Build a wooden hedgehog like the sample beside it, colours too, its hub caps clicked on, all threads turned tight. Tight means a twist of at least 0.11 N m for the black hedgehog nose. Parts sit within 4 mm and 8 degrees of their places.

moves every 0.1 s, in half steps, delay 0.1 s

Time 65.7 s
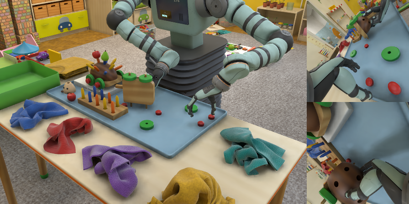C528 R490629527448479417490598482034t513507604i512568605m505538553e461579590 L544635482500600500600500506062t512498605i520424605m506424605e621587529

Rt501530494 L501512502t500490500i500505500m500505500
L499512502t500497500i500503500m500504500
L499512502t500497500
L499514504i499503500m500503500
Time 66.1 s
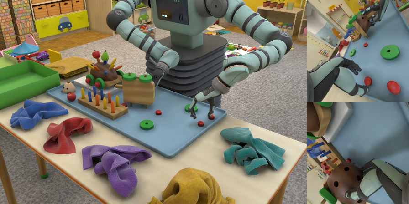C528 R490629527448479417490598482034t513507604i512568605m505538553e461579590 L544637482500600500600500506040t513487605i520435605m506434605e621589529

L499518504499500498500t501490498i499506499m500506498
L501522502t500498500i500501500m500501500
L501526502t500501500i500499500m500498500
L499524504m500497501
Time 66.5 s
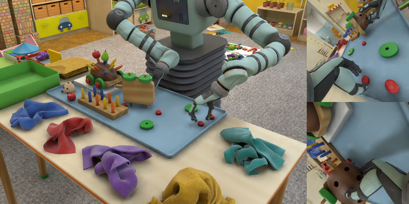C528 R490629527448479417490598482034t512507604i512568605m505538553e461579590 L544641482501600500600499506029t513481604i520439605m505439604e620591530

L501518502
L501508502
hold
hold
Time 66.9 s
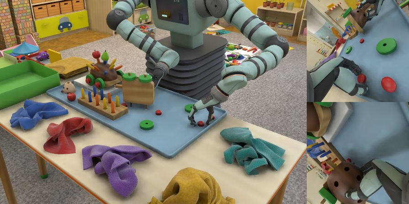C528 R490629527448479417490598482034t512507604i512568605m505538553e461579590 L544645482501600500600499506036t513485604i520437605m506436605e619593530

Lt500497500i500502500m500503500
Lt500491500i500508500m500509500
Lt500488500i500511500m500512500
Lt500488500i500511500m500512500
Lt500499500i500501500m500501500
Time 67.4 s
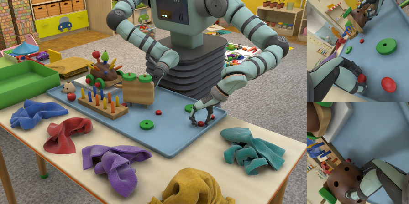C528 R490629527448479417490598482034t512507604i512568605m505538553e461579590 L544645482501600500600499506022t513478605i520443605m506444606e619593530

Lt501495498i500500499m500501498
Lt501490496i499501498m499503497
Li499503499
Lt501490497i499506499m500506498
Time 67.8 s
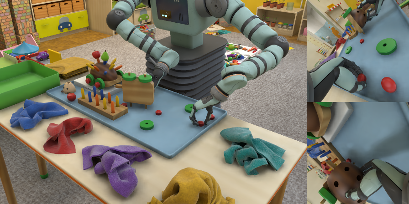C528 R490629527448479417490598482034t512507604i512568605m505538553e461579590 L544645482501600500600499506019t513476604i520444605m505445605e619593530

L499494504t500491498
L495484505
L485470512500504500500
L470456520500506500500
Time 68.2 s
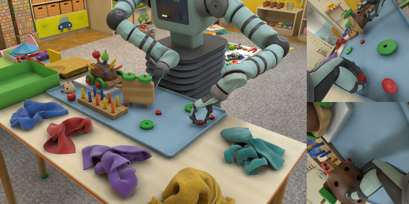C528 R490629527448479417490598482034t512507604i512568605m505538553e461579590 L543643482501600500600499506018t513476604i520445605m506446605e619592530

L450442532500510500500
L435434544500512500500
L422428551500514500500
L417426553500516500500
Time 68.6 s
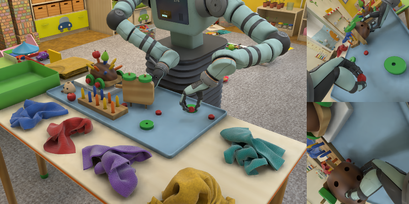C528 R490629527447479417490598482034t512507604i512568605m505538553e461579590 L533631488501600500600499499018t513476604i520446605m506446605e617587526

L413426556500518500500
L411426556501518502500e429488459
L411426556502518501500e421490461
L415428555502518499500
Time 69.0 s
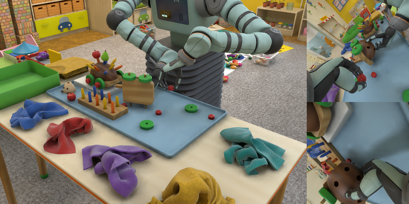C528 R490629527447479417490598482034t512507604i512568605m505538553e461579590 L514615500501600500599499487018t513476604i520446605m506446605e605582517

L424444551500516500500
L437462543501512502500
L455484533501508502500
L471502522501506502500
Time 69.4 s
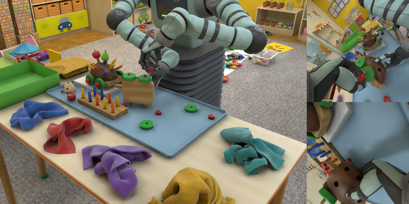C528 R490629527447479417490598482034t512507604i512568605m505538553e461579590 L498603510502600500597498475018t513476604i520446605m506446605e588579510

L487514512
L497516505
L501512502
hold
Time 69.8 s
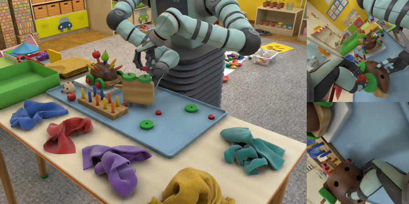C528 R490629527448479417490598482034t512507604i512568605m505538553e461579590 L494604513501600500596499473018t513476604i520446605m506446605e585581510

hold
hold
hold
L499504502504500501500
L498508501507500502500
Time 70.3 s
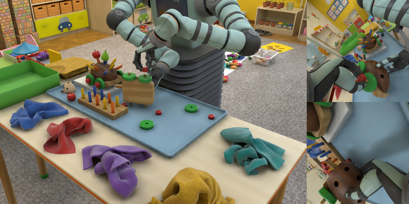C528 R490629527448479417490598482034t512507604i512568605m505538553e461579590 L494605513501600500596499473018t513476604i520446605m506446605e585581510

L500514500
L501516502
L499514502500500500500
L499510502
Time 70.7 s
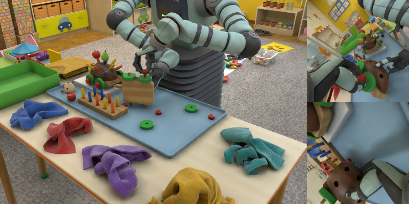C528 R490629527448479417490598482034t512507604i512568605m505538553e461579590 L493607513500600504596501473018t513476604i520446605m506446605e585583511

L501506504
L501506504
hold
hold
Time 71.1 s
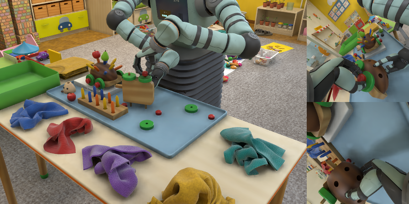C528 R490629527448479417490598482034t512507604i512568605m505538553e461579590 L493609513500600504596501473018t513476604i520446605m506446605e585584511

hold
L501504502
L501508504
L499508504t502490498m499504499
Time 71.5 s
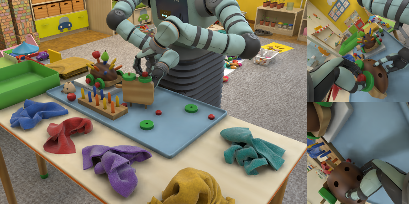C528 R490629527448479417490598482034t512507604i512568605m505538553e461579590 L493610513500600504596501473018t513476604i520446605m506446605e585584511

hold
hold
hold
Lt500495499i500502500m500502500
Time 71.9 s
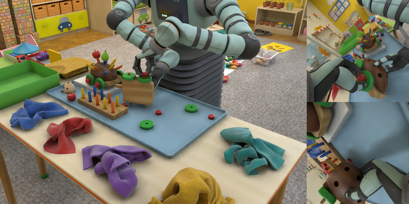C528 R490629527447479417490598482034t512507604i512568605m505538553e461579590 L493610513500600504596501473018t513476604i520446605m505446605e585585512

Lt499500500i500501500m501500500
Lt500501500i500499500m500499500
Lt500502500i500498500m500498500
Rt500529494i503475496 L501502502t500502500i500497500m500497500
Lt500503500i500497500m500497500
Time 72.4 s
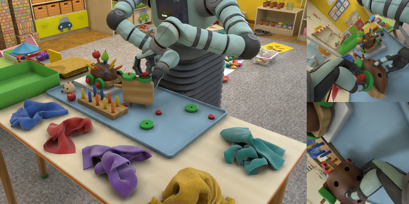C528 R490629527447479417490598482034t512507604i512568605m505538553e461579590 L493610513500600504596501473021t513478605i520444605m505445605e585585512

Lt500506500i500494500m500493500
Lt500506500i500494500
hold
Lm500498500
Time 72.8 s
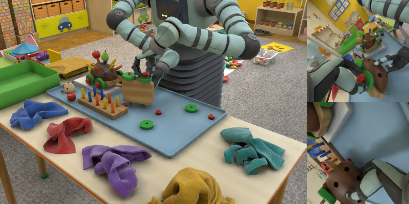C528 R490629527447479417490598482034t512506604i513568605m505538553e461579590 L493610513500600504596501473032t513483605i520438606m505438605e585585512

hold
hold
hold
Rt502530494i502477496
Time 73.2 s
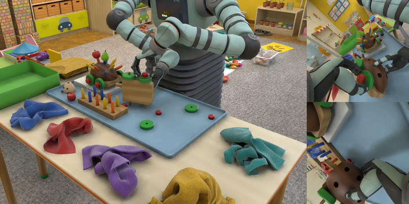C528 R490629527447479418490598482034t512506604i513567605m505538553e461579590 L493610513500600504596501473036t513485605i520436605m505437605e585585512

L503496503
L505490503
L516480498500498500500
L533468491500496500500
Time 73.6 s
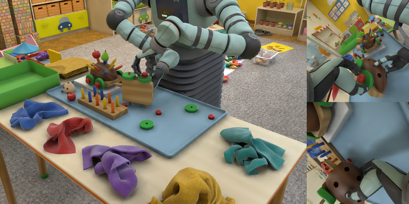C528 R490629527447479418490598482034t512506604i514568605m505538553e461579590 L494609513500600504596501473036t513485605i520436605m505437605e585584511

L558464485500492500500e553472505
L583466478498488501500
L603478473498486501500
L612496471499484498500
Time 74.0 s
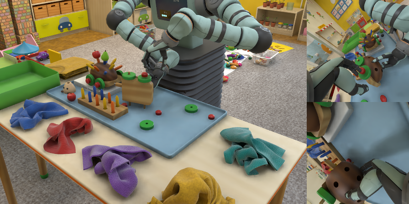C528 R490629527448479417490598482034t512506604i514568605m505538553e461579590 L506602509499600503598501479036t513485605i520436605m505437605e598578513

Rt503529495 L614518468499484498500e600466550
L612540469499484498500e589484557
Rt503530494 L608558470497484497500e578504560
L600572472497484497500
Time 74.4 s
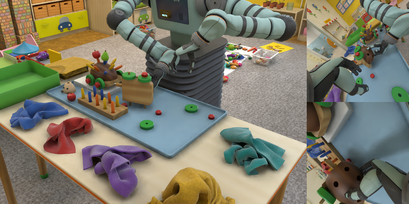C528 R490629527447479417490598482034t513506604i514568605m505538553e461579590 L530605501499600502600501491036t513485605i520436605m505437605e620571524

L590582474498484499500
L577590480498486499500
L559586487499488496500
L541574491499492496500
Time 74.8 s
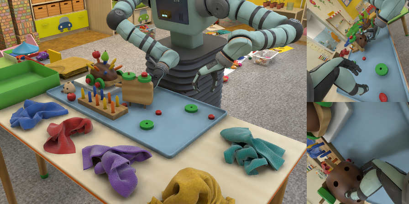C528 R490629527447479417490598482034t513506604i514568605m505538553e461579590 L549621495499600501600501502036t513485605i520436605m505437605e631580536

L524554496498496499500
L510536499
L502520501
hold
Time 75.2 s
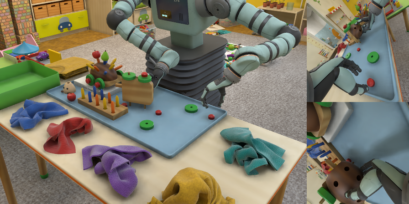C528 R490629527447479417490598482034t513506604i514568605m505538553e461579590 L556634493500600500600500506036t513485605i520436605m505437605e633586541

hold
hold
hold
hold
L499512504
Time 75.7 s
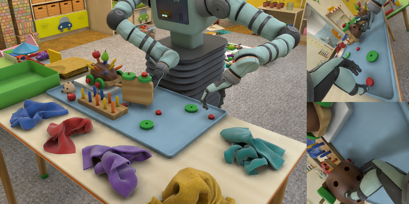C528 R490629527447479417490598482034t513506604i514568605m505538553e461579590 L556635493500600500600500506036t513485605i520436605m505437605e633587541

L499526504500498500500
L499538502
L499544502
L501536504500500500500
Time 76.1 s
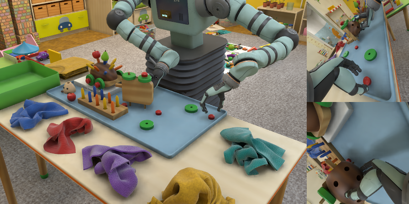C528 R490629527447479417490598482034t513506604i514568605m505538553e461579590 L555640493500600500600500506036t513485605i520436605m505437605e632590542

L501522504
Rt503529495 L501510502
L499504502
Rt503530494
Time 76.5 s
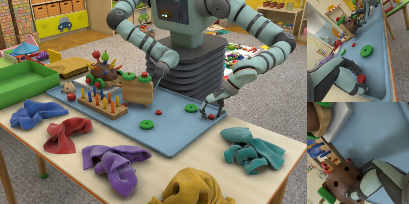C528 R490629527447479417490598482034t513506604i514568605m505538553e461579590 L555645494500600500600500506036t513485605i520436605m505437605e631593543

hold
Lt500496500i500503500m500503500
Lt500491500i500509500m500508500
Lt500487500i500512500m500512500
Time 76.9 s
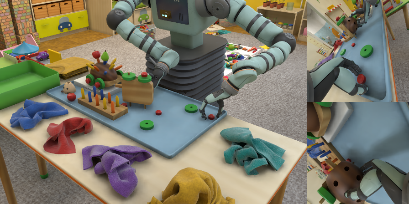C528 R490629527447479417490598482034t514506604i514568605m505538553e461579590 L555645494500600500600500506035t513484605i520437605m505437605e631593543

Lt500488500i500512500m500512500
Lt500495499i500503499m500502499
Lt501492497i499502498m500502498
L501500502t501488496i499503498m500503497
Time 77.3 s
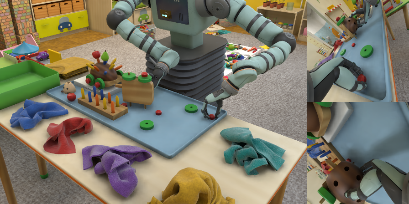C528 R490629527448479417490598482034t514506604i514568605m505538553e461579590 L555645494500600500600500506018t512478606i521447606m505446606e631593542

L499492502
L495482503i499506499m500506498
L482466509500502500500e496488486
L464450513500506500500
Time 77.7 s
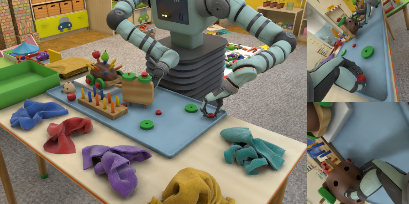C528 R490629527448479417490598482034t514506604i514568605m505538553e461579590 L555643494500600500600500506017t513475604i520446605m505445605e631592542

L443436519500510500500
L424424526500510500500
L409422530500512500500
L401424532501514502500
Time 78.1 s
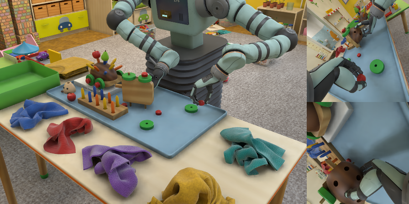C528 R490629527447479417490598482034t514506604i514568605m505538553e461579590 L543630497501600500600499501017t513476604i520446605m505445605e627586534

L397426533501514502500e428484436
L392430537501514502500e413492438
L388436538501516502500e399496439
L386442538501516502500e388498444
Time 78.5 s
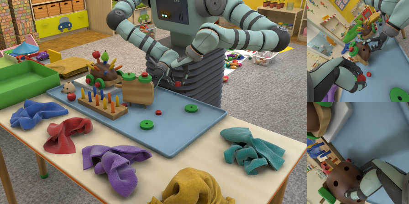C528 R490629527447479417490598482034t514506604i514568605m505538553e461579590 L521614504501600500600499490017t513476604i520446605m505445605e612581520

L384448539501514502500e378500453
L382456539501514502500
L390472537501514502500
L405488533501512502500
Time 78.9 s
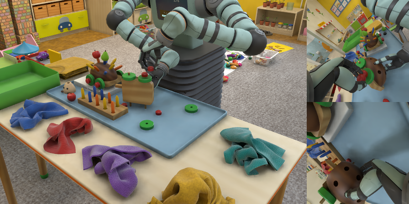C528 R490629527447479417490598482034t514506604i514568605m505538553e461579590 L496602512501600501598499479017t513476604i520446605m505445605e587581510

L428504525501508502500
L451518519
L476522510499502502500
L493520504
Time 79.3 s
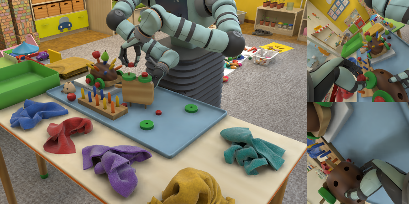C528 R490629527448479417490598482034t514506604i514568605m505538553e461579590 L479602517501600501596500473017t513476604i520446605m505445605e570582510

L499514504
hold
hold
hold
